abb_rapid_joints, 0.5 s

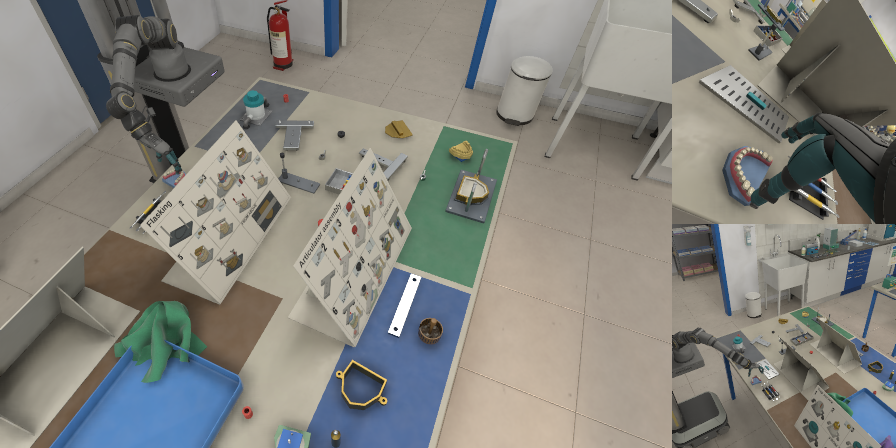R joints 63 54 5 56 32 51 -69, 429 -468 81, 0 0 -100, 99 -15 0, 77, tips 13 -6 105, 18 83 106, 3 86 105. Torso joints 516. Base. Camera 1363 -1178 1032, -28 57 -77, 90 43 -1
MoveAbsJ [63.2,54.1,5.3,56.1,32.3,50.5,-69.1], vmax, fine, tool0;
g_MoveTo 77.4;
Set_thumb [12.9,-5.9,104.6];
Set_index [17.8,82.7,106.3];
Set_middle [3.5,85.5,105.5];
Set_torso [515.8];
Set_base [0.0,0.0,0.0];

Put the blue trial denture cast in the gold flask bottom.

MoveAbsJ [63.2,54.2,5.5,56.8,32.5,49.5,-69.6], vmax, fine, tool0;
g_MoveTo 79.2;
Set_thumb [13.0,-7.1,104.5];
Set_index [18.2,85.3,105.8];
Set_middle [3.5,86.2,105.4];
Set_base [0.0,-0.2,0.0];
